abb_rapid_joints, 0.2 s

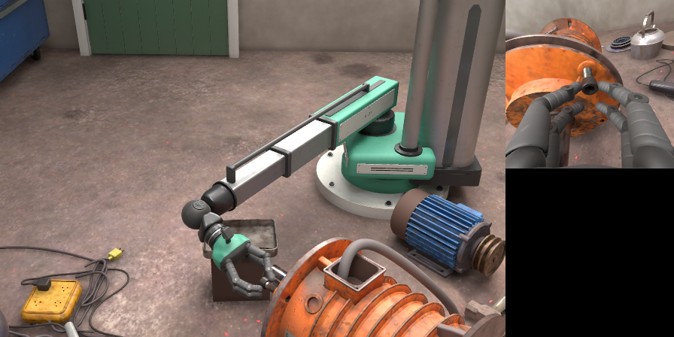R joints -54 203 203 72 -83 18, 395 880 265, -69 65 -31, 72 65 -25, 20, tips 18 -18 147, 18 18 147, -18 17 147, -18 -17 147. Torso joints 12. Camera 349 1907 1184, 6 -86 -51, -100 -6 -1
MoveAbsJ [-54.4,202.9,202.9,71.7,-82.7,17.8], vmax, fine, tool0;
g_MoveTo 20.3;
Set_thumb [18.3,-18.1,147.4];
Set_index [18.4,18.2,147.0];
Set_middle [-18.4,17.1,146.8];
Set_ring [-18.4,-17.0,146.8];
Set_torso [11.9];

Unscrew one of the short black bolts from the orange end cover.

MoveAbsJ [-54.4,203.0,203.0,71.7,-82.7,17.9], vmax, fine, tool0;
g_MoveTo 19.1;
Set_thumb [18.3,-17.7,147.1];
Set_index [18.4,17.5,146.8];
Set_middle [-18.4,12.1,147.0];
Set_ring [-18.4,-12.1,147.0];
